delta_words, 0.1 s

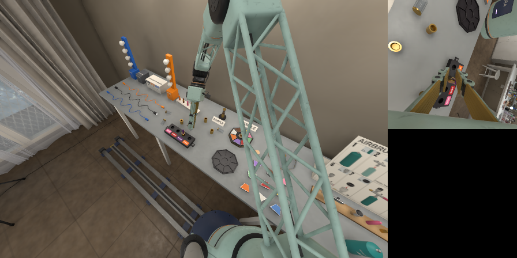R -15 671 526, -15 80 -58, -28 -60 -75, 23. Base. Camera 767, 0 81 59, 100 0 0

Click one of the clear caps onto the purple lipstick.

R left 8 up 12 near 5 tipaway 5 ccw 4 tipleft 16 close 23 B500500500
